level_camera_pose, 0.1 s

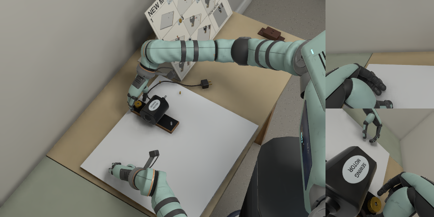R -84 1290 937, 0 100 -1, -71 0 -70, 27, tips 13 12 104, 13 68 105, 6 37 63. L -122 1304 702, 0 78 63, 100 2 -3, 20, tips 12 -23 104, 17 -55 105, 3 -56 105. Base. Camera 1336, 0 82 58, 100 0 0
R479822484500600499429500430027t500500500i500500500m500500500 L469826426500578563600502497020t500500500i500500500m500500500 B500500500

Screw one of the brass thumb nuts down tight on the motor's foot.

R479823484501600499429500430033t500495500i500501500m499500500 L469829425502578562600500498029m496482505
